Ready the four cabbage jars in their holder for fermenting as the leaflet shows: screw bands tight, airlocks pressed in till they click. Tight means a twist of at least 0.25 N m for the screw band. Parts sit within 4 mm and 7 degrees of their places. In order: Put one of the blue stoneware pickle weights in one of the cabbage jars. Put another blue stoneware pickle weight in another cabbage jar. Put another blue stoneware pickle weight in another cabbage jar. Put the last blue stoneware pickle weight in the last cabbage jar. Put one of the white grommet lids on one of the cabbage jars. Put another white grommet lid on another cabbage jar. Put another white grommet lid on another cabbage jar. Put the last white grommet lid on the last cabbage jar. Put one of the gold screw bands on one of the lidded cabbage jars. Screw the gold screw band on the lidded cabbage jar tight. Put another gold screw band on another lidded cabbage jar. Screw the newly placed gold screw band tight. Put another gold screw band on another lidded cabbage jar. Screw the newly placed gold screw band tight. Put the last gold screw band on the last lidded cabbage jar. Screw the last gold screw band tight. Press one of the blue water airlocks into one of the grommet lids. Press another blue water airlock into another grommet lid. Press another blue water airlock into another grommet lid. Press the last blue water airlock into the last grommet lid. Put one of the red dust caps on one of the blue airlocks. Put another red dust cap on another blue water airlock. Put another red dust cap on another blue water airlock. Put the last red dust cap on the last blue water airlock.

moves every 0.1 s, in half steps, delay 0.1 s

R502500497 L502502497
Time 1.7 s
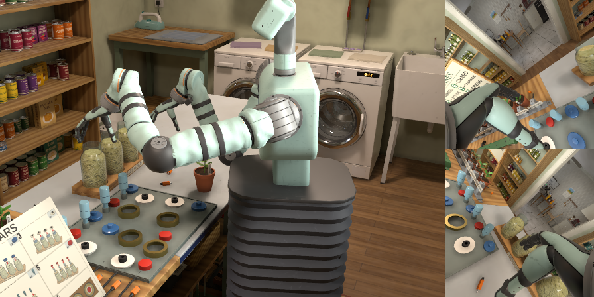C522 R450660689500600500400500506081t513490603i518589604m503590605e510677674 L410639610500600500600500494081t513510603i518411604m503410605e465623546

B499499502
B496498508
B493496516
B490493524
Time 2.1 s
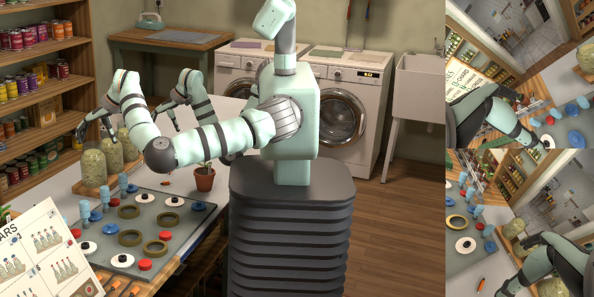C522 R450660687500600500400501504081t513490603i518589604m503590605e510677674 L411640607500600500600500496081t513510603i518411604m503410605e468623545

B486490532
B483488539
B480486546
B478484552
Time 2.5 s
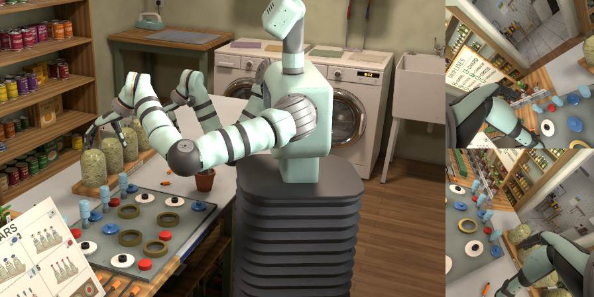C522 R451660680500600500400500492081t513490603i518589604m503590605e513677674 L423639596500600500600500508081t513510603i518411604m503410605e486623540

B475482558
B473480564
B471478569
B469477573
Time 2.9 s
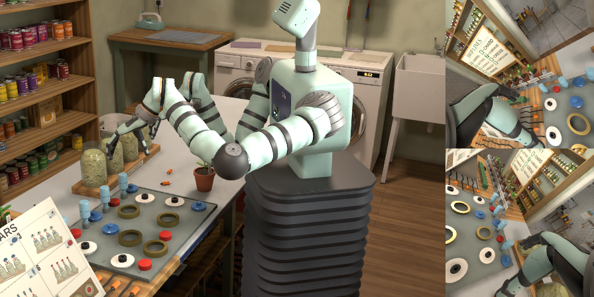C522 R455660668500600500404500473081t513490603i518589604m503590605e516677674 L443639580500600500596500527081t513510603i518411604m503410605e516623538

R502502501 L502500501 B468476577
B467475579
B466474581
B466474582
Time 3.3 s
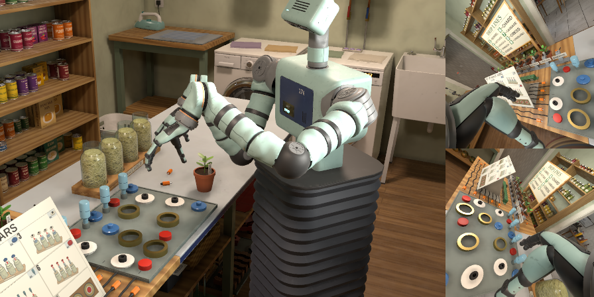C522 R463660655500600500413500451081t513490603i518589604m503590605e521677676 L473639567500600500587500549081t513510603i518411604m503410605e553623544

B466474582
B466474581
B467474579
B468475577
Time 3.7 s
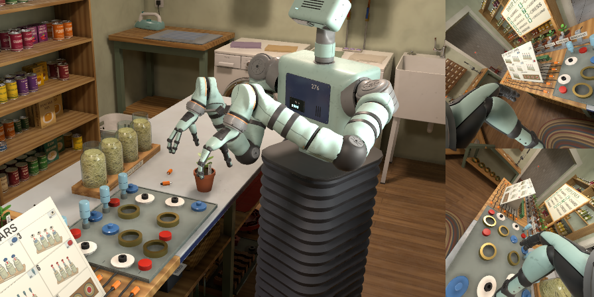C522 R474660644500600500428500431081t513490603i518589604m503590605e525677679 L505639561500600500572500569081t513510603i518411604m503410605e589623558

B469477574
B470478571
B472479566
R501502498 B474481560
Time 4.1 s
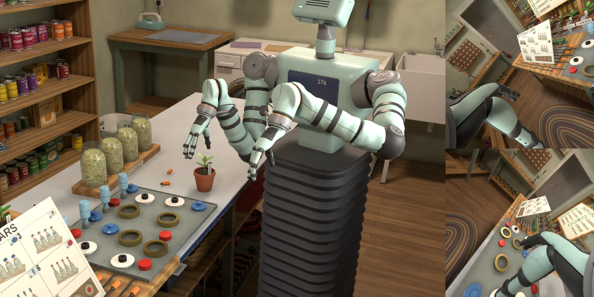C522 R488660637500600500447500415081t513490603i518589604m503590605e528677681 L537639563500600500553500585081t513510603i518411604m503410605e617623578

B476483555
B479485549
B482487542
B485490535
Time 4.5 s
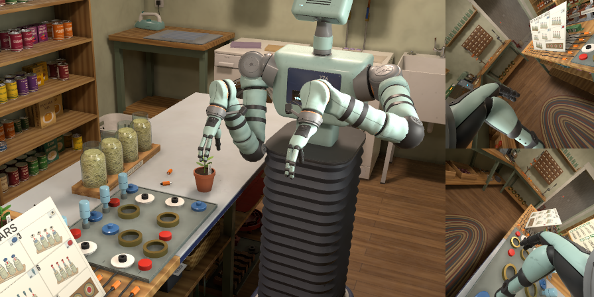C522 R495660634500600500458500409081t513490603i518589604m503590605e530677684 L554639568500600500542500591081t513510603i518411604m503410605e633623596

B489492527
B492494519
B495497511
hold
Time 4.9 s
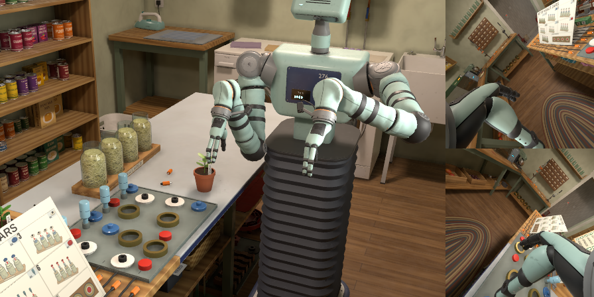C522 R499660633500600500464500407081t513490603i518589604m503590605e530677685 L562639571500600500536500593081t513510603i518411604m503410605e639623603

hold
hold
hold
hold
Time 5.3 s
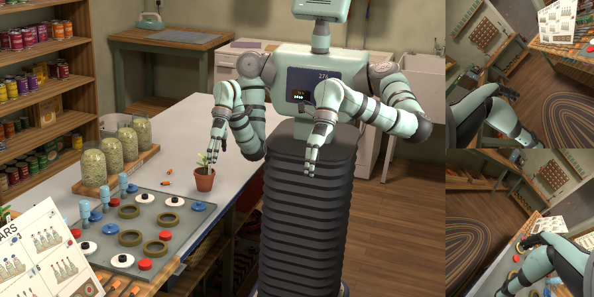C522 R499660632500600500464500407081t513490603i518589604m503590605e530677685 L562639570500600500536500593081t513510603i518411604m503410605e639623603

hold
L503502500
hold
hold
R491510508500524500500e470514525
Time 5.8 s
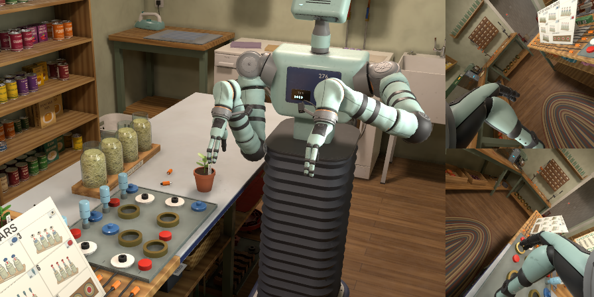C522 R499660632500600500464500407081t513490603i518589604m503590605e530677685 L562639570500600500536500593081t513510603i518411604m503410605e639623603

R482522516500548500500e442524548
R478536521500556500500e444524558
R478546521500558500500t500502501i500498501m500497500e465520554
R480550520500560500500t500508501i500492501m500492500e486516547
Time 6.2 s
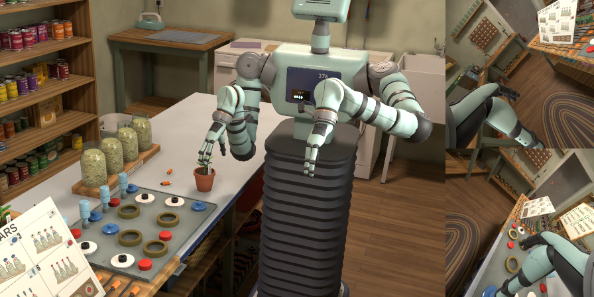C522 R494667637500600500430500428081t513490603i518589604m503589605e520681696 L562639570500600500536500593081t513510603i518411604m503410605e639623603

R480554520500560500500t500511501i500489501m500488500e499514540
R480556520500560500500t500512500i500488500m500488500e507512533
R478558521500560500500t500512500i500489500m500488500
R478560521500558500500t500512500i500489500m500488500
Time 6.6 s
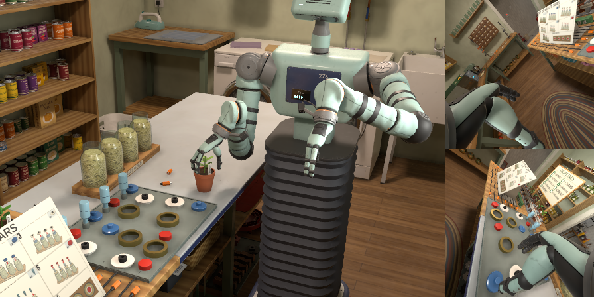C522 R489679641501600500405501468059t513503604i518575605m503576605e521684703 L562639570500600500536500593081t513510603i518411604m503410605e639623603

R480562520502558501500t500513500i500488500m500488500
R480566520502560501500t500513500i500489500m500488500e514504511
R481570521499558502500t500508500m500492500e505502509
R485568516499546502500t501509499i500494499m500497499e505502509
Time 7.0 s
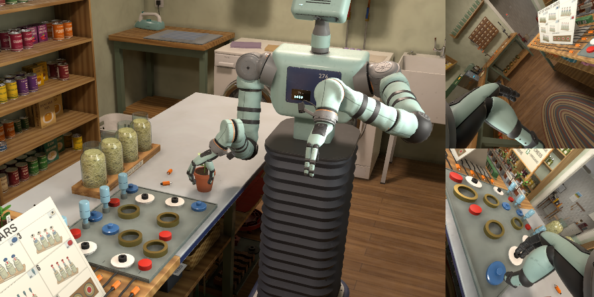C522 R484693646500600500401500512032t513517605i518562606m503562605e525685706 L562639570500600500536500593081t513510603i518411604m503410605e639623603

R490560510500532500500t500499500i500498500m500498500e504502508
R495534506500516500500t500503500i500497500m500497500
R499512502t500512497i500491498m500495499
Rt500501500i500498500m500498500
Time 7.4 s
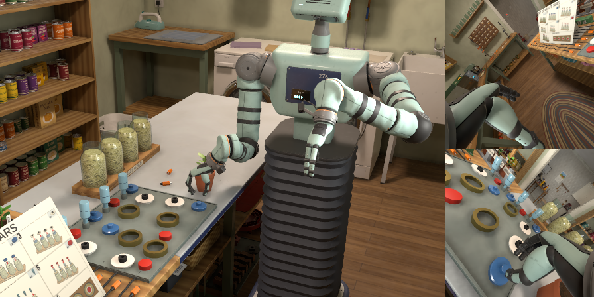C522 R482701647500600500404500527024t513521604i518557605m504558605e525685707 L562639570500600500536500593081t513510603i518411604m503410605e639623603

Rt500506499i500495499m500497499
Rt500495501i500504501m500501501
hold
R503502500i500503501
hold
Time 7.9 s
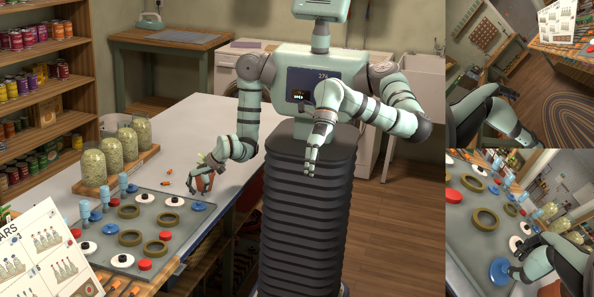C522 R482701647500600500404500527022t513522604i518557605m503558605e525685708 L562639570500600500536500593081t513510603i518411604m503410605e639623603

hold
hold
R502522501500502500500
R503540502
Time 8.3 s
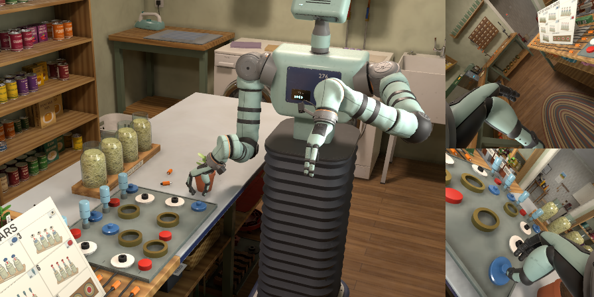C522 R483703647500600500404500527024t513521604i518557606m503558605e525685708 L562639570500600500536500593081t513510603i518411604m503410605e639623603

R503542502
R502534501t500502501i500496500m500497500
R502522501t500504501i500494500m500495500
R500512500t500504500i500494500m500495500
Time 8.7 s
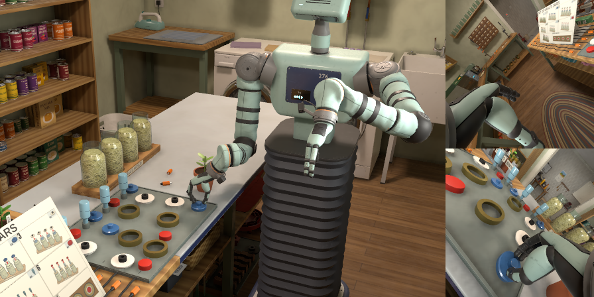C522 R483710648500600500404500528020t513522605i518555606m504556606e523686711 L562639570500600500536500593081t513510603i518411604m503410605e639623603

Rt500506500i500494500m500494500
Rt500502499i500498499m500499499
Rt500505498i500496498m500499499
Rt500507498i500495498m500500499
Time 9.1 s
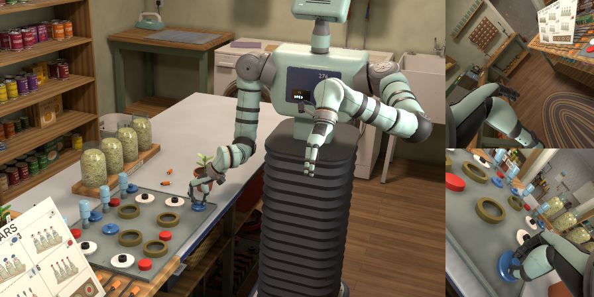C522 R483711648500600500404500528014t513525604i518552605m504552605e523686711 L562639570500600500536500593081t513510603i518411604m503410605e639623603

R500496503t500504499i500497499
R494474518502502501500
R480450538502504501500t501504499i499496499e507502508
R464438568500506500500t501505499e503504522
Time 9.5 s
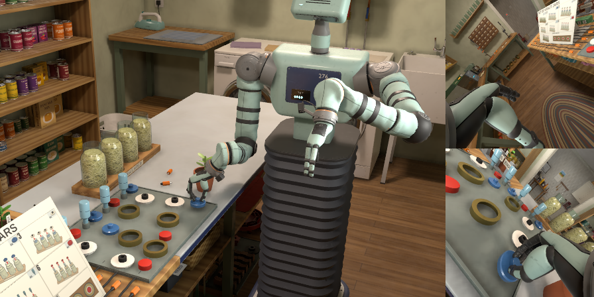C522 R481705652500600500404500529013t513526604i518551605m504552605e524686712 L562639570500600500536500593081t513510603i518411604m503410605e639623603

R450438596500508500500t501506499i499495499m500499500e503504535
R443442608502510501500t501508498i500494498e499504537
R442444612502510501500t501508498e492502532
R441446614502510501500t501509497i500493497m500498499e488500529
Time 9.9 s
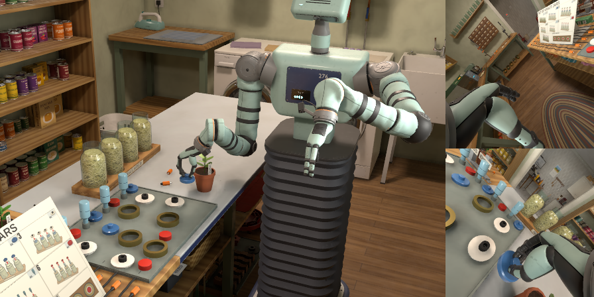C522 R468692674500600499406501535012t513527604i518551605m503552605e523687720 L562639570500600500536500593081t513510603i518411604m503410605e639623603

R439448613503510500500e481498521
R439450613503510500500t502510497i499492498m500497499e473498515
R441450614503512502500e466496511
R441450614503512502500e457494509
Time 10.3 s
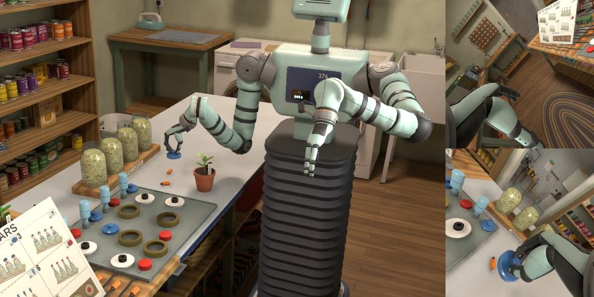C522 R454680699500600499409501542011t513527604i518551605m503551605e518686724 L562639570500600500536500593081t513510603i518411604m503410605e639623603

R441452614502510501500
R438454614502510501500
R438456614503510502500e433482501
R440456615503512502500e430478495
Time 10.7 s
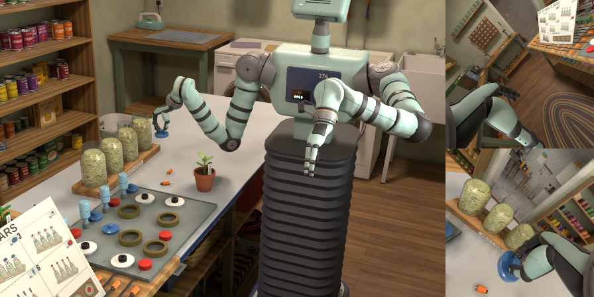C522 R440670724500600499413501549011t513527604i517551606m503551605e505684724 L562639570500600500536500593081t513510603i518411604m503410605e639623603

R440460615502512501500e425470507
R437464618502510501500e429466541
R437468618503510502500e441464578
R439478620503512502500e458462605
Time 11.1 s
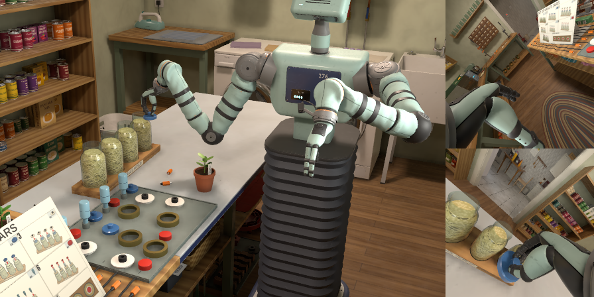C522 R426662750501600499417501556011t513527604i517551606m503551605e490676731 L562639570500600500536500593081t513510603i518411604m503410605e639623603

R441490614502510501500e479462614
R457514583500508503500
R475534551
R490528523503502502500
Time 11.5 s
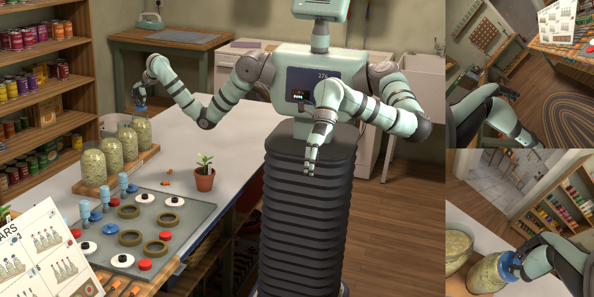C522 R416665768501600499420501560011t513527604i517551606m503551605e488671750 L562639571500600500536500593081t513510603i518411604m503410605e639623603

R498510506
hold
hold
R501504496
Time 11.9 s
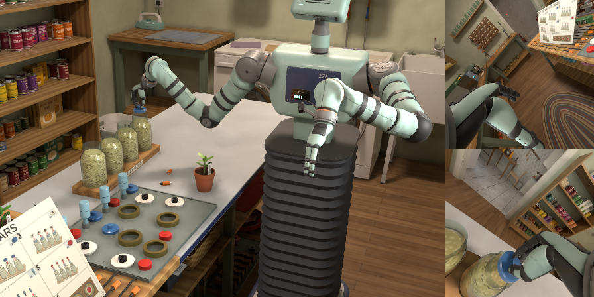C522 R415666769500600500421500561011t513527604i517551606m503551605e489671752 L562639570500600500536500593081t513510603i518411604m503410605e639623603

R499510494
R499520494
R501528496
R501532498
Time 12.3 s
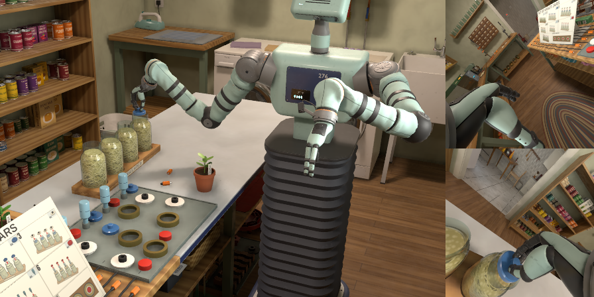C522 R415670769500600501421500561011t513527604i517551606m503551605e492672752 L562639570500600500536500593081t513510603i518411604m503410605e639623603

R503530500
R503520500
R501512498t501507498i500494498
R502506497t500502500i500498500m500499500
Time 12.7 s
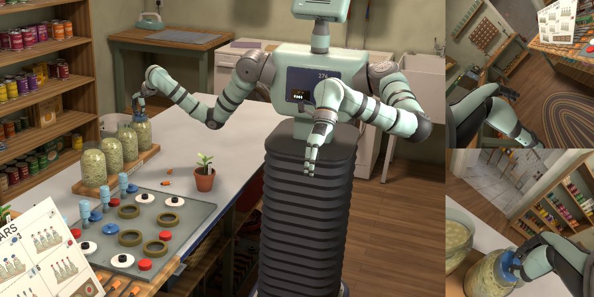C522 R415675769500600501421500561011t513527604i518551606m503550604e495673753 L562639570500600500536500593081t513510603i518411604m503410605e639623603

R502506497t500499500i500501500m500501500
Rt500499500i500502500m500502500
Rt500499500i500502500m500503500
Rt500499500i500503500m500505501
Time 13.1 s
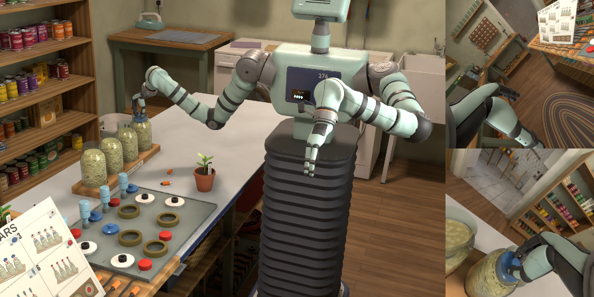C522 R415675768500600501421500561014t513525605i518553606m503550604e495673753 L562639570500600500536500593081t513510603i518411604m503410605e639623603

Rm500505501
R501494498m500505501
R501468493500498500500m500506501e482492496
R502444478500494500500i500501500m500506501
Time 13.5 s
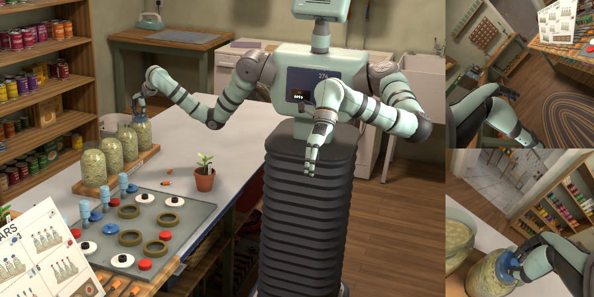C522 R415672768500600501420500560018t513524604i518555606m503555605e493672753 L562639570500600500536500593081t513510603i518411604m503410605e639623603

R504448437500480500500t500498500i500503500m500503500
R505464397500466500500t500497500m500501500
R507482375500460500500e486510443
R506498370498458499500e496512451
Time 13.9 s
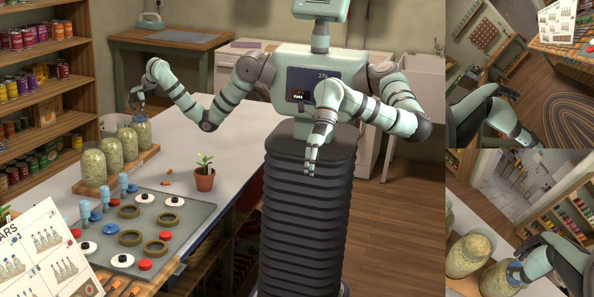C522 R416664749499600501409499542023t513522604i518557606m503558605e488673742 L562639570500600500536500593081t513510603i518411604m503410605e639623603

R505510371498456499500e501512457
R505520371498456499500e504512465
R505528371498458499500e510510475
R506532373498458499500e509508482
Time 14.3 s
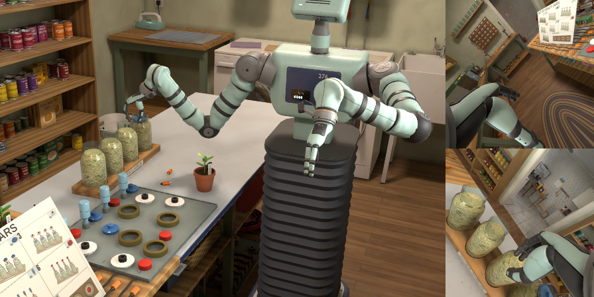C522 R417667721500600501401500511024t513521605i518558606m503558605e489676734 L562639570500600500536500593081t513510603i518411604m503410605e639623603

R507540375497458500500
R507550378497460500500
R506562383497462500500
R506572390497462500500
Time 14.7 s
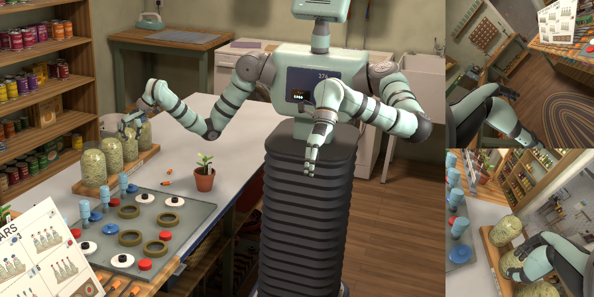C522 R418677694500600501402500481024t513521605i518558606m503558605e491677732 L562639570500600500536500593081t513510603i518411604m503410605e639623603

R506586408497468500500
R504596427497476500500
R505590455497484500500
R505574478497492500500
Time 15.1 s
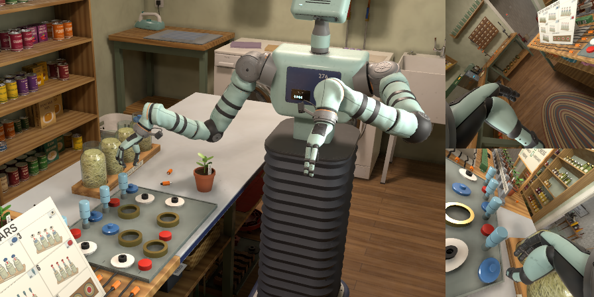C522 R419696679500600500407500463024t513521605i518558606m503558605e493678732 L562639570500600500536500593081t513510603i518411604m503410605e639623603

R503542492
R503516500
hold
hold
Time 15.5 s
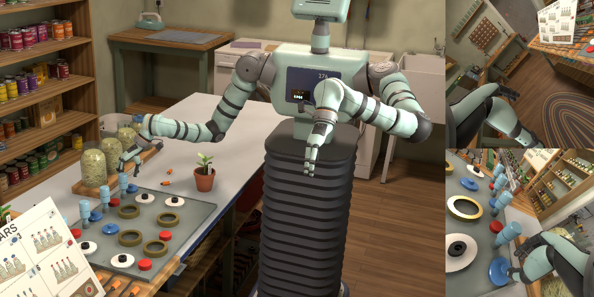C522 R419701678500600499408500462024t513521605i518558606m503558605e494679733 L562639570500600500536500593081t513510603i518411604m503410605e639623603

R503522500502498501500
R502540501
R502542501
R503536500t500504500i500495499m500498500
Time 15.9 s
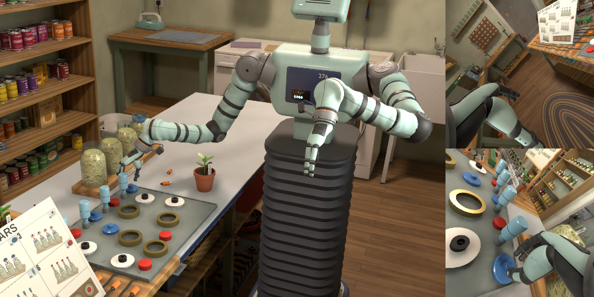C522 R419708678500600500408500461024t513521605i518558606m503558605e496679734 L562639570500600500536500593081t513510603i518411604m503410605e639623603

R503524500t500506500i500493499m500495500
R502512501i500494500
Rt500505500i500495500m500495500
Rt500499500i500501500m500495500
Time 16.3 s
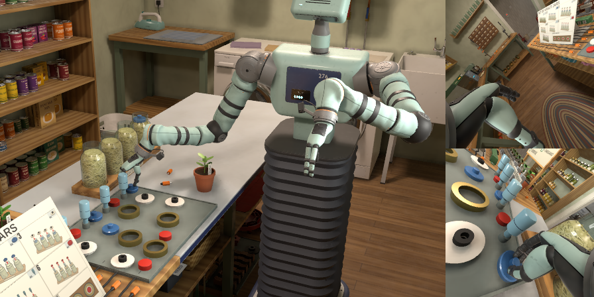C522 R420711678500600500408500461014t513526605i518552606m503553605e496679734 L562639570500600500536500593081t513510603i518411604m503410605e639623603

Rt500504499i500498499m500500499
Rt500508497i500495498m500500499
R501496498t501511497i499493498m500500499
R501460498
R501418498t501507498m500498499
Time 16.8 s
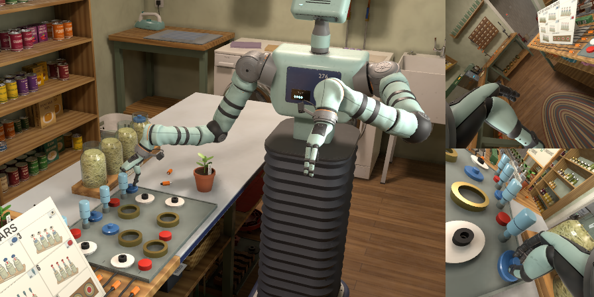C522 R419710678500600500408500461012t513528604i518552605m503552605e496679734 L562639570500600500536500593081t513510603i518411604m503410605e639623603

R503388500t501506498i500494498
R501372498i500493498
R501366498t501508498
R501364498t501509498i500493498
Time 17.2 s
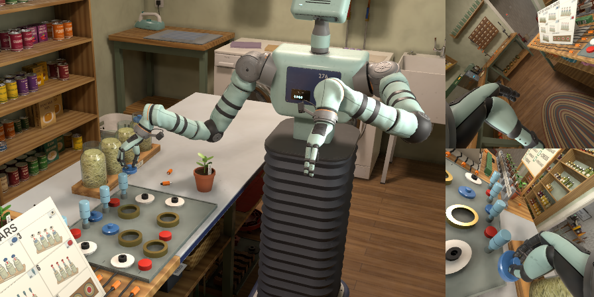C522 R419685678500600500408499461012t513527604i518551605m503552604e489676728 L562639570500600500536500593081t513510603i518411604m503410605e639623603

R501362498m500498500e441462436
R501366498
R500382500t502510497i499492497m500497499
R500406500
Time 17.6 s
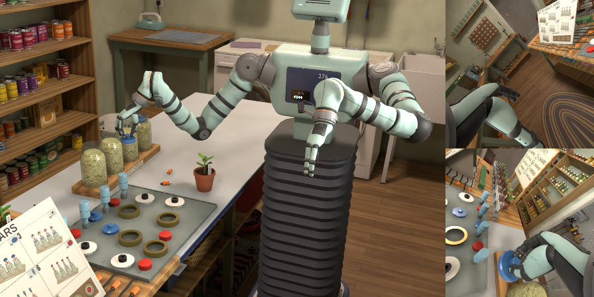C522 R419656678500600499408500461011t512528604i518551605m503552605e478667712 L562639570500600500536500593081t513510603i518411604m503410605e639623603

R501446498
R503482500
hold
hold
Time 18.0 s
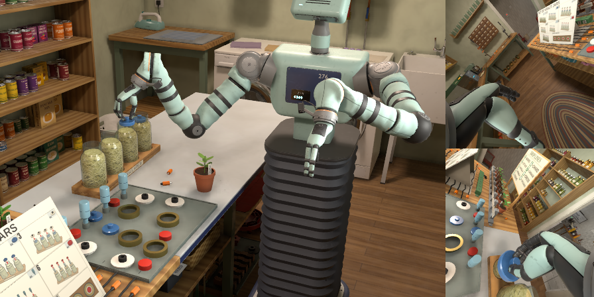C522 R419646678500600500408500461011t513528604i518551605m503551604e476664705 L562639570500600500536500593081t513510603i518411604m503410605e639623603

B501500500
B508502501
B520505502
B533508502
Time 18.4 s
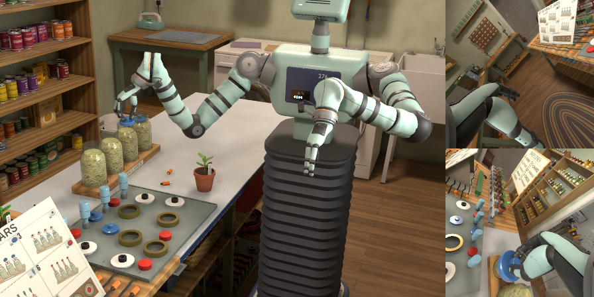C522 R419646677500600499408500461011t513528604i518551605m503551604e475664700 L562638569500600499536501593081t513510603i518411604m503410605e639623599

B544511503
B551512504
B553513504
B551512504
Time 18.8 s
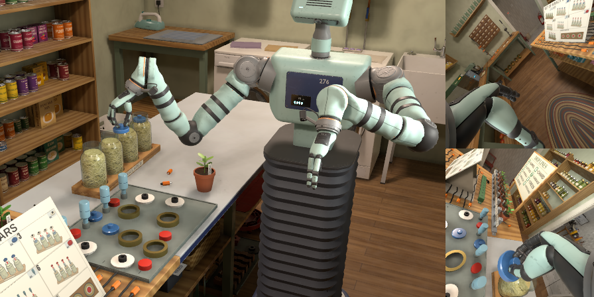C522 R417646653500600500408500460011t513528604i518551605m503551604e473664677 L561639547500600500535500594081t513510603i518411604m503410605e637623578

B545511504
B534508503
B521505502
hold
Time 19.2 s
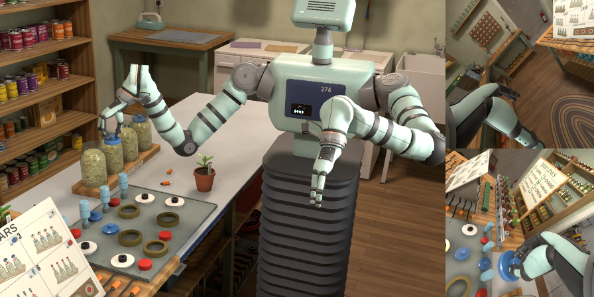C522 R415646632500600501409500459011t513528604i518551605m503551604e471664661 L560640528500600501534499594081t513510603i518411604m503410605e636623563

hold
hold
R501500498
hold
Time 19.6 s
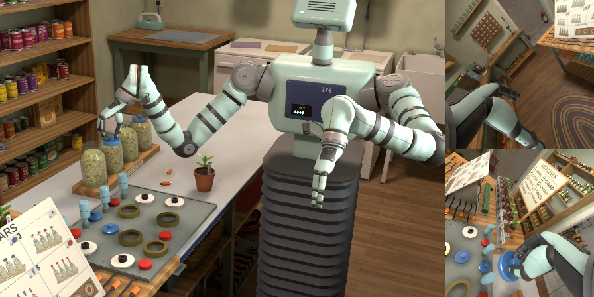C522 R415646634500600500409500459011t513528604i518551605m503551604e471663661 L560639529500600500534500594081t513510603i518411604m503410605e636623563

hold
hold
hold
R498494534499520502500e512500469
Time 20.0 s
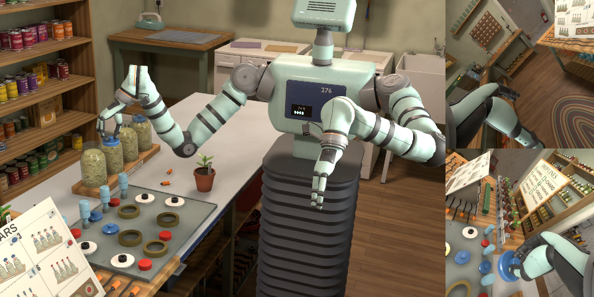C522 R415646633500600500409500459011t513528604i518551605m503551604e471663661 L560639528500600500534500594081t513510603i518411604m503410605e636623563

R495492568500540500500e524498437
R497500587501552498500e521498451
R498506600503560500500e512502484
R496510609502564501500e503506505
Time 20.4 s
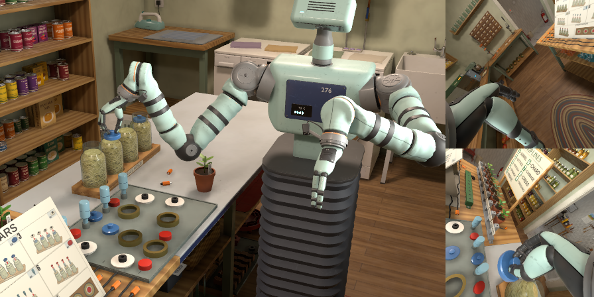C522 R413646648500600499401500489011t513528604i518551605m503551604e475663652 L560639528500600500534500594081t513510603i518411604m503410605e636623563

R496514609502564501500e499506514
R494516607503564500500e495506516
R494516607503564500500e492502519
R495516606502564501500
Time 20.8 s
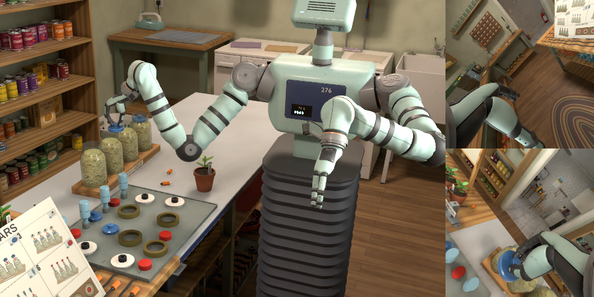C522 R411648672500600499407500536011t513528604i518551605m503551604e474664655 L560639528500600500534500594081t513510603i518411604m503410605e636623563

R494516607502564501500
R494518607503564500500
R494520607503564500500
R494520607502564501500e482496555
